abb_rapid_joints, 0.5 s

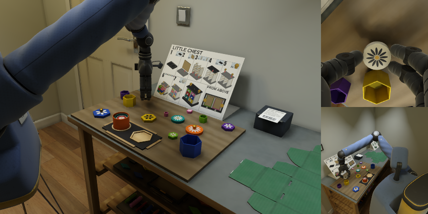R joints 125 -3 -113 96 -60 32 -63, 660 240 68, 0 1 -100, -27 -96 -1, 41, tips 0 -30 177, 15 34 178, -15 34 178. Torso joints 429. Base. Camera 300 -876 545, 33 84 -42, 93 -36 2
MoveAbsJ [125.5,-3.5,-112.8,95.9,-60.5,32.4,-63.5], vmax, fine, tool0;
g_MoveTo 41.0;
Set_thumb [0.0,-29.7,176.6];
Set_index [15.2,34.0,178.3];
Set_middle [-15.2,33.6,178.2];
Set_torso [428.6];
Set_base [0.0,0.0,0.0];

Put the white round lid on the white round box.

MoveAbsJ [127.5,6.1,-106.4,110.9,-64.2,30.0,-36.1], vmax, fine, tool0;
g_MoveTo 26.3;
Set_thumb [0.0,-27.1,175.7];
Set_index [15.2,31.8,178.0];
Set_middle [-15.2,31.6,178.2];
Set_base [0.0,0.1,0.0];
